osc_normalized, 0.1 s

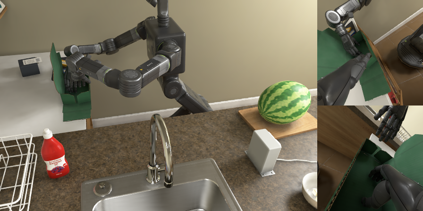R 541 -55 857, 1 0 -100, 18 98 0, 61, tips 14 8 124, 22 86 125, 4 83 125, -12 85 122, -27 87 109. L 483 189 959, -2 27 -96, -11 96 27, 30, tips 56 -104 75, 27 -144 97, 5 -153 102, -18 -145 97, -40 -123 85. Base. Camera 396 1416 1740, -20 -78 -59, -97 24 2

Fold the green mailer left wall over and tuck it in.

[0.000, 0.000, 0.000, 0.000, 0.000, 0.000, -0.22, 0.000, 0.000, 0.000, 0.000, 0.000, 0.000, 0.000, 0.000, 0.000, 0.000, 0.000, 0.000, 0.000, 0.000, 0.000, -0.073, 0.072, -0.017, -0.030, -0.007, 0.106, 0.38, 0.000, 0.000, 0.000, 0.000, 0.000, 0.000, 0.000, 0.000, 0.000, 0.000, 0.000, 0.000, 0.000, 0.000, 0.000, 0.000, 0.000, 0.000]
